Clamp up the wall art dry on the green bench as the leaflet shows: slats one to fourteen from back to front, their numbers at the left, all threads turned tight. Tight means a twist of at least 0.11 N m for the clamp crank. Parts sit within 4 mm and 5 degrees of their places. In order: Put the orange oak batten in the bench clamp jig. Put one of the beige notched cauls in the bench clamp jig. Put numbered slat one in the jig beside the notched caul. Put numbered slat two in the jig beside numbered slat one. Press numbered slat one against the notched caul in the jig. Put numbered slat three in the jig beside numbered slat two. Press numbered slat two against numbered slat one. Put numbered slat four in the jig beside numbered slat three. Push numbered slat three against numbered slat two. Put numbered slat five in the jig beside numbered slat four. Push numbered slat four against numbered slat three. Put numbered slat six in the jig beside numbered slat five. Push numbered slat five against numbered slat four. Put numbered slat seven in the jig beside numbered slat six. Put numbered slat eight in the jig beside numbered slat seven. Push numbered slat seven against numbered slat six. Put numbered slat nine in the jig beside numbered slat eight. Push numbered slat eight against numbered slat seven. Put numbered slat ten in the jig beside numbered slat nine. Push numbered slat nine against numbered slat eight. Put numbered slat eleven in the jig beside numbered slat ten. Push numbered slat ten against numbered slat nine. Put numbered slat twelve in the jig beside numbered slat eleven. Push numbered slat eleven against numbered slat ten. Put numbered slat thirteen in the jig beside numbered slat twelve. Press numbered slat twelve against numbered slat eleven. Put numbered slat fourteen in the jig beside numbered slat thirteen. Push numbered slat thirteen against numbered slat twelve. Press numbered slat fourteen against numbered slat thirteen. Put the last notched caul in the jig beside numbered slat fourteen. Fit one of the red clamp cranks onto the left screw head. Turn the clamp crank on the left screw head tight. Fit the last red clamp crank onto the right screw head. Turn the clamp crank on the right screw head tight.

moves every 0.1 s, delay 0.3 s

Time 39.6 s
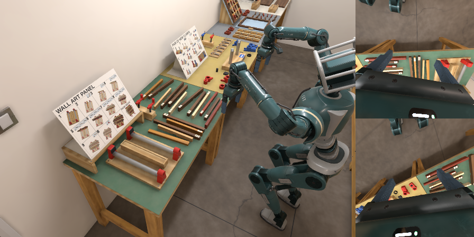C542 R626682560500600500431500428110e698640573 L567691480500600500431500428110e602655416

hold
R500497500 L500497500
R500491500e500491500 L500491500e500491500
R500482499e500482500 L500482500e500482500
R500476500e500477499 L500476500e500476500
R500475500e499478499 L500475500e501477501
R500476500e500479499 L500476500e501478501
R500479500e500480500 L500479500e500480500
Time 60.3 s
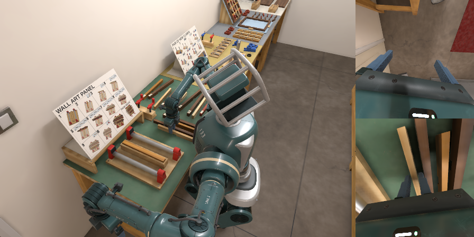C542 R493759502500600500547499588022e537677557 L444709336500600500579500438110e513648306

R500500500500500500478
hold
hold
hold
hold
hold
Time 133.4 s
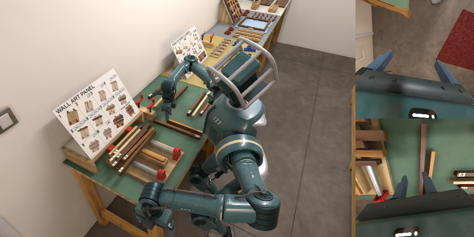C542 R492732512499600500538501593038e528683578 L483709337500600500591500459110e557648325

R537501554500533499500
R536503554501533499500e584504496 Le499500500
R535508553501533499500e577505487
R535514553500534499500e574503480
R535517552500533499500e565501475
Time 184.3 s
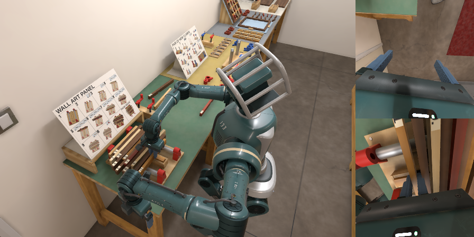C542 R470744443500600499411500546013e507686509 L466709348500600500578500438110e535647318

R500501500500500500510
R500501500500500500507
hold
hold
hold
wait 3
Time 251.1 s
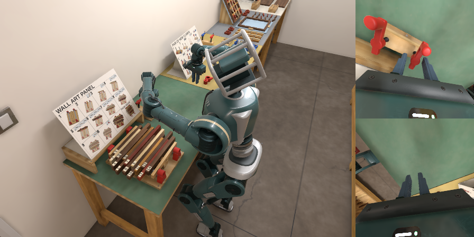C542 R529709563500600500425500567018e591678599 L457743539499600498597501476040e471680466

L500499500500500500460
hold
hold
hold
hold
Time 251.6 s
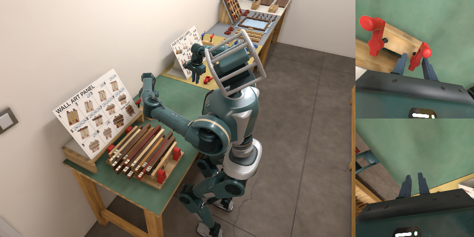C542 R529709563500600500425500567018e591678599 L457743539499600498597501476032e471680466

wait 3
L500496500
L500491500
L500480501
L501469501
L501459501
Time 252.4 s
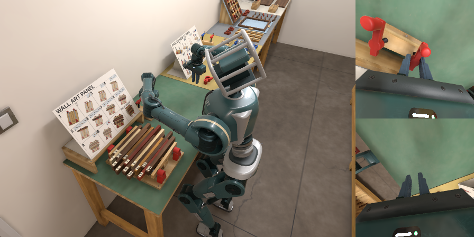C542 R529710563500600500425500567018e591678599 L457742539499600497597501476023e471679466

L501454500500498500500
L501458500500492500500
L502465499500484500500
L503475498501476500500
L504484498501470500500
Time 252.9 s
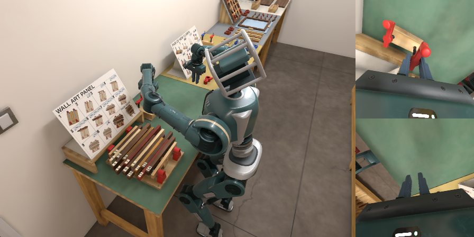C542 R529709563500600500425500567018e591678599 L457723539499600498598501478023e472669467

L504489498501467500500
L505489498501467500500e500490496
L505489498501468499500e501488496
L504490498501470499500e500492497
L503492499501477500500e500494497
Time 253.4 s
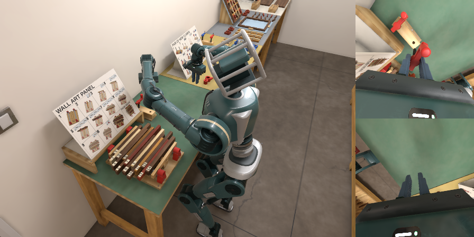C542 R529710563500600500425500567018e591678599 L459713538499600499596501528023e473664465

L501495499500487500500
L500498500500495500500
L500499500500498500500
hold
hold
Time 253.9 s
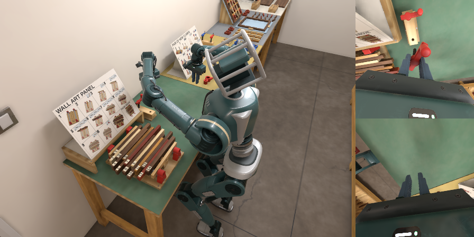C542 R529709563500600500425500567018e591678599 L461709538500600500578500563023e473661464

B500500501
B498498506
L500500500 B494493516
B490488528
B486482539
B482478550
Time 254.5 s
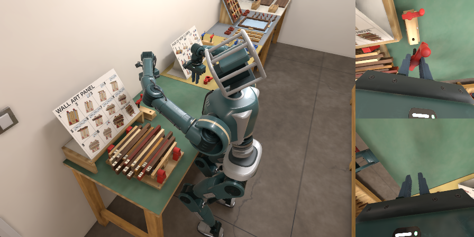C542 R528710563500600500425500566018e590678599 L460709537500600500576500565023e475661462

B479474559
B477470566
B475467572
B474466577
B474465579
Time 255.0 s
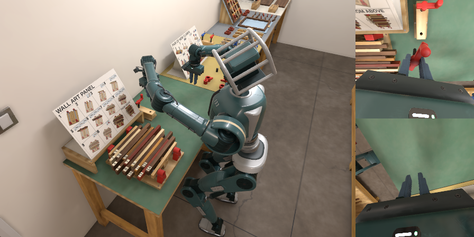C542 R525709560500600500414500552018e578678608 L462709523500600500564500577023e491661451

B473464580
B473464578
B474466575
B476468571
B478472564
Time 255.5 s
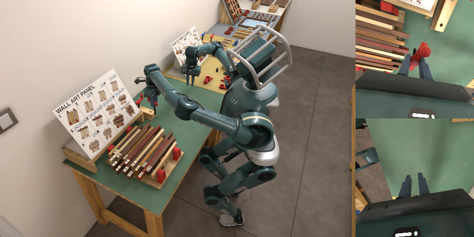C542 R520710555500600500403500525018e557678615 L471709501500600500539500592023e519661440

B481475555
B484479547
B487484537
B491489526
B495494514
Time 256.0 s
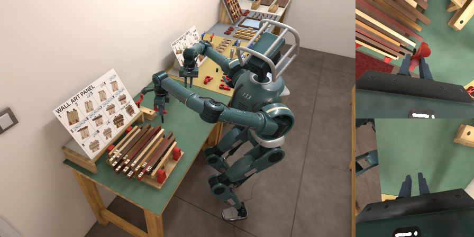C542 R517709549500600500400500501018e539678617 L482709485500600500516500599023e542661438

hold
hold
hold
hold
hold
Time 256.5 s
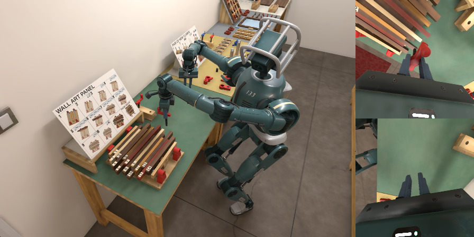C542 R516710548500600500400500494018e535678617 L486709482500600500510500600023e547661438

L501500497501500502500
L501502493502500505500
L503505484506500511500
L507508476509500516500
L511510467511499520500
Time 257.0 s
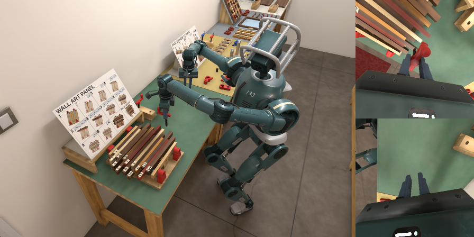C542 R516710548500600500400500495018e535678617 L486710480497600501510500600023e547660434

L513512461512499523500
L517514456513500525500
L520514453514500525500
L522515451514500525500
L522515449513500525500
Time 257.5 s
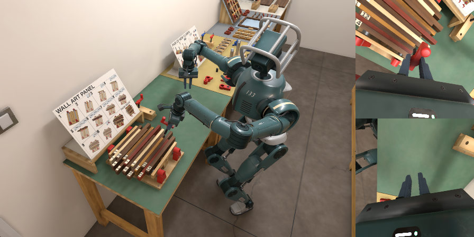C542 R516710548500600500400500495018e535678617 L491716462459589519512484598023e566665397

L522515450513500524500
L522515450512500523500e577527475
L519514456510500519500
L514511467507500515500
L509509474506499511500
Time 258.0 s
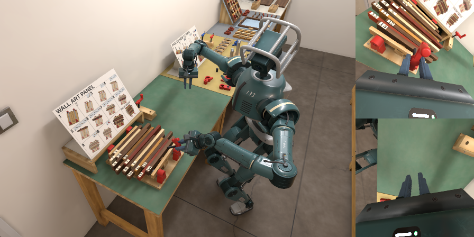C542 R516709548500600500400500495018e535678617 L503724436426556537523469592023e605683373

L509509476506499510500
L508512470507499513500
L509519459509499518500e509497499
L508524457510500520500e498506501
L502529460509500518500e484516501
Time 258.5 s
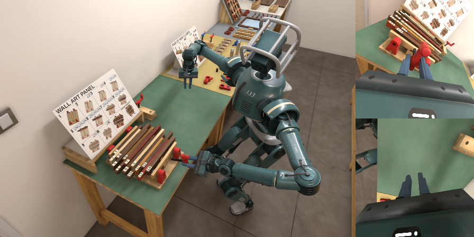C542 R516709548500600500400500495018e535678617 L510730420415531542530464588023e622686371

L496526473507500513500
L494516485505500508500
L496506494502500504500
L498502499
L499500500
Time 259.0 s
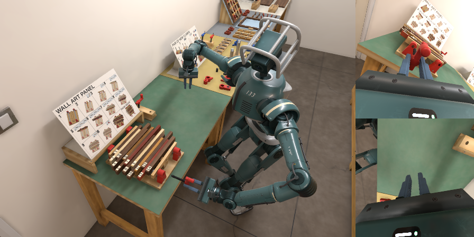C542 R516710548500600500400500495018e535678617 L511743403411501545541461583023e615692372

hold
hold
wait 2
L498500501
L496501503501500501500
L493502506
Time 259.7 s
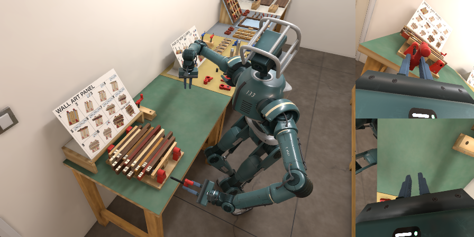C542 R516709548500600500400500495018e535678617 L510744403411501545541461583023e614692372

L491503508
L488502509
L486500508
L487499506
L490499505
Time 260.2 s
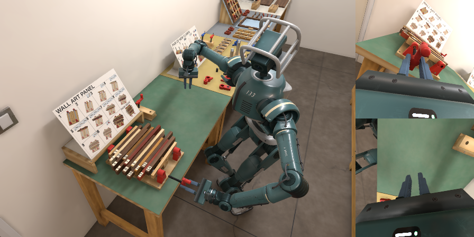C542 R516709548500600500400500495018e535678617 L506745406411499545542461582023e610694373

L493500504
L496500503
L498500501
hold
hold
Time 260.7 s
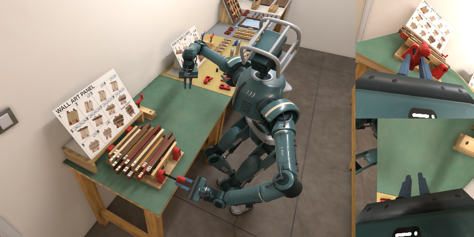C542 R516709548500600500400500495018e535678617 L501745409411499545541461582023e605695374

L496499502
L492499504
L488499506
L487500507
L490499505
L494499503
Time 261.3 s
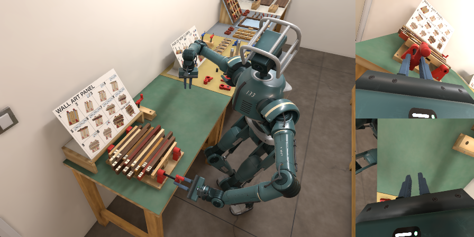C542 R516709548500600500400500495018e535678617 L499745410411500545541461582023e603696374

L497500501
hold
hold
L499499501
L498499502
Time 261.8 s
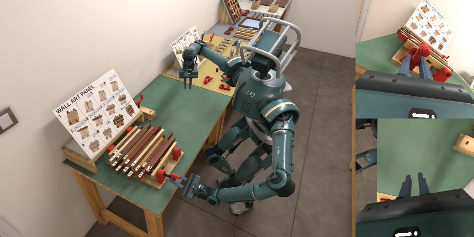C542 R516710548500600500400500495018e535678617 L495745411411499545542461582023e600696375

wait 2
L498499501487499506500
L497499501474499513500
L497499501467499517500
L498499501465499517500
L500499500471499514500
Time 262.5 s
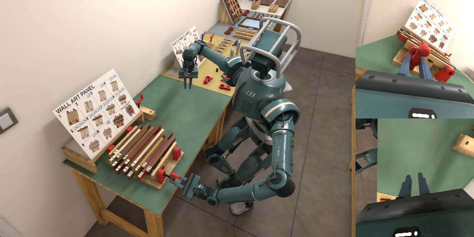C542 R516709548500600500400500495018e535678617 L495745411411499545544480587023e600697375

L503499498479499511500
L503499498489499506500
L503499498496499502500
hold
hold
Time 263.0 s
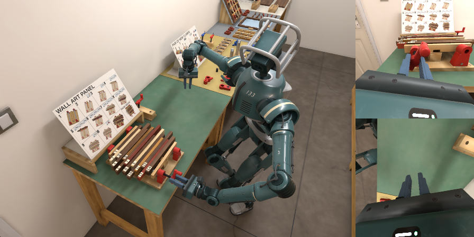C542 R516710548500600500400500495018e535678617 L494745412411500546544529585023e602698375

L503499498500499500510
L503499498500499500507
hold
hold
hold
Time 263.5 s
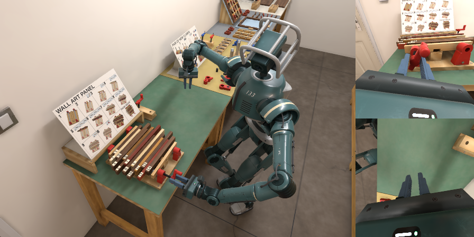C542 R516709548500600500400500494018e535678617 L495744411411500545543529585030e603698375

hold
L503501498
L507501496
L512501494
L514500493
L510500495
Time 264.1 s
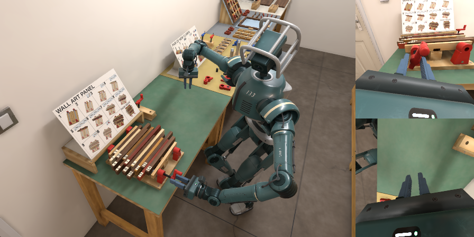C542 R516710548500600500400500495018e535678617 L497745410411500545543529586030e604698374

hold
hold
L500500500500500501470
L500500500
hold
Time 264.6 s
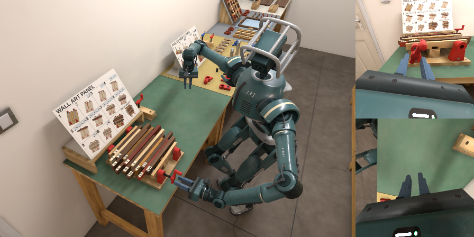C542 R516709548500600500400500495018e535678617 L501745408411500545543529586030e607697374

hold
hold
hold
L500498500
L498490496
